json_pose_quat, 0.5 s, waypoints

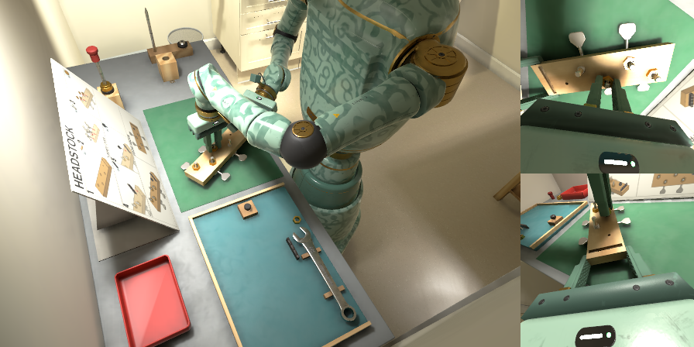R 354 -64 25, 79 50 -34, 54 -84 0, 63. L 464 -10 55, 0 0 -100, 98 19 0, 18. Base. Camera 642 603 751, -29 -54 -79, -90 42 5
{"right": {"position": [0.354, -0.064, 0.025], "rotation": [0.159, -0.787, -0.229, -0.550], "gripper": 0.063}, "left": {"position": [0.464, -0.010, 0.055], "rotation": [0.001, -0.636, -0.772, 0.000], "gripper": 0.018}, "base": [0.000, 0.000, 0.000]}

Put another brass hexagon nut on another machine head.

{"right": {"position": [0.354, -0.064, 0.024], "rotation": [0.160, -0.786, -0.229, -0.551], "gripper": 0.053}, "left": {"position": [0.465, -0.010, 0.055], "rotation": [0.002, -0.950, -0.311, 0.001], "gripper": 0.000}}
